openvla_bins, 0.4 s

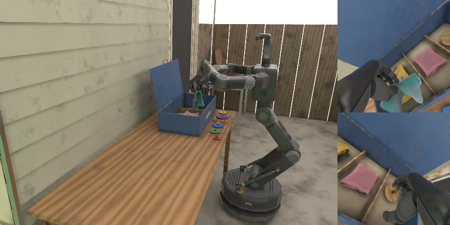R 309 -180 2349, 6 96 29, -93 -5 35, 66, tips 15 6 124, 21 87 125, 4 88 125, -13 88 122, -27 89 109. L 219 -171 2092, 15 96 24, 91 -4 -42, 4, tips 11 -39 123, 21 -57 125, 3 -59 125, -12 -53 122, -28 -54 109. Base. Camera 1572, 1 -95 -31

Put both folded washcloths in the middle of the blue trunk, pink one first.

171 129 125 124 131 120 203 128 124 128 128 132 128 128 132 128 129 132 128 127 130 127 140 128 172 127 126 124 0 128 128 128 128 128 128 128 128 128 128 128 128 128 128 128 128 128 128
